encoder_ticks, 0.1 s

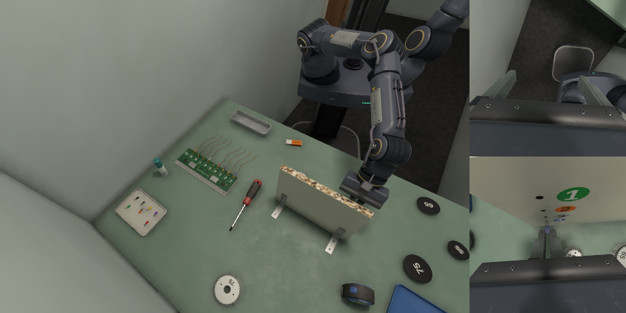R joints -39 83 -62 46 28 50 33, 724 -37 74, 45 -19 -87, -38 -93 1, 7. L joints 17 -10 15 87 -18 101 -6, 312 333 391, 0 0 -100, 0 -100 0, 110. Torso joints 486. Base. Camera 1045 -246 770, -54 -20 -82, -24 97 -8
1600,2997,1339,2571,2372,2619,2426,7,2239,1936,2214,3040,1844,3196,1979,110,486,0,0,2048

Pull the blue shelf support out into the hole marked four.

1607,2998,1339,2560,2371,2623,2426,0,2239,1936,2214,3040,1844,3196,1979,110,486,0,0,2048
